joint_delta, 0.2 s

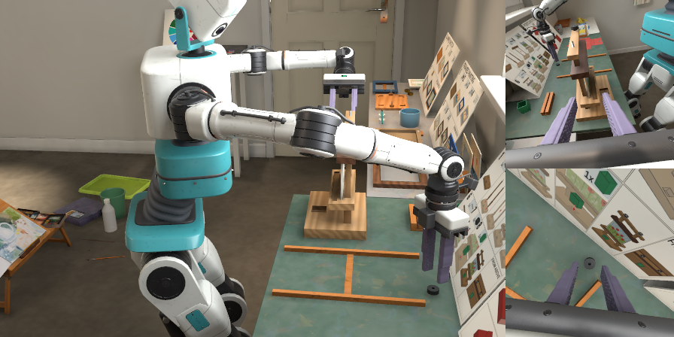R joints 96 45 -122 63 -73 68 -1, 558 -401 59, 0 0 -100, 25 -97 0, 44. L joints 77 50 -75 65 140 -92 90, 496 196 237, -24 -83 -50, -96 27 0, 50. Torso joints 344. Base. Camera 62 -1485 796, 8 92 -38, 99 -11 -4

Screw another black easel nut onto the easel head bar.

R477490499488496484500500 B500500500
